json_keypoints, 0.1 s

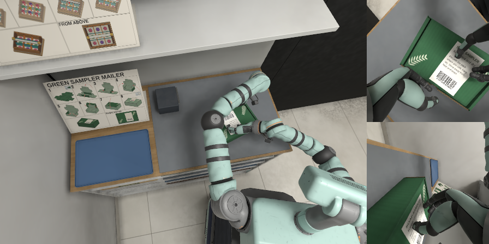R 476 190 95, 53 33 -78, -44 90 9, 35, tips 17 15 105, 20 63 106, 3 63 105. L 572 217 113, -33 77 -54, -28 47 84, 7, tips 13 -25 104, 13 -53 105, 5 -36 62. Base. Camera 74 389 1060, 38 5 -93, 13 -99 0
{"right": {"points": [412.5, 149.5, 188.2, 488.3, 165.2, 92.5, 464.4, 214.2, 97.3], "thumb": [17.3, 15.3, 104.6], "index": [20.0, 62.8, 105.7], "middle": [3.2, 62.6, 105.3]}, "left": {"points": [612.0, 124.3, 178.3, 568.0, 223.1, 124.5, 575.6, 210.5, 101.9], "thumb": [13.1, -25.3, 104.4], "index": [12.7, -53.5, 105.4], "middle": [5.3, -36.4, 61.9]}, "base": [0.0, 0.0, 0.000]}

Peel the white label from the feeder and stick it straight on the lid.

{"right": {"points": [430.3, 155.5, 192.4, 504.5, 176.1, 96.8, 480.5, 221.2, 101.7], "thumb": [24.3, 18.5, 104.2], "index": [18.0, 62.8, 105.7]}, "left": {"points": [618.1, 128.5, 183.4, 574.1, 227.1, 129.5, 581.6, 214.7, 107.3], "thumb": [12.9, -25.2, 104.9], "index": [12.5, -53.3, 105.4], "middle": [5.3, -36.4, 62.0]}, "base": [-0.2, 0.0, 0.000]}
